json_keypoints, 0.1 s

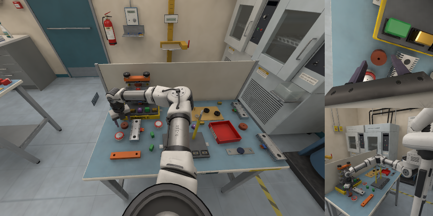R 721 305 43, 1 2 -100, 62 -79 -1, 68. Base. Camera 252 8 644, 72 7 -69, 9 -100 0
{"arm": {"points": [719.8, 303.4, 162.8, 694.0, 339.8, 43.1, 748.1, 270.7, 42.5]}, "base": [0.0, 0.0, 0.000]}

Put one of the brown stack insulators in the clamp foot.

{"arm": {"points": [721.4, 303.6, 149.1, 695.6, 340.1, 29.4, 749.8, 271.0, 28.9]}, "base": [-0.1, -0.1, 0.000]}
